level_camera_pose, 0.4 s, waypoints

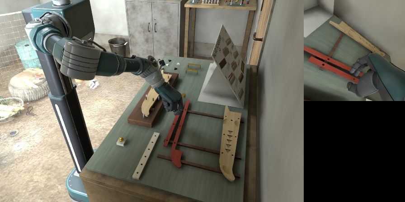R 59 627 787, -1 100 -1, 89 1 -46, 23, tips 15 28 125, 24 66 125, 6 65 125, -10 40 66, -21 39 60. Base. Camera 700, -3 59 81, 100 4 0
R515657447499600499589501454023t500500500i500500500m500500500r500500500l500500500 B500500500

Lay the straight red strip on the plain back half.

R516661441499600500594501466023
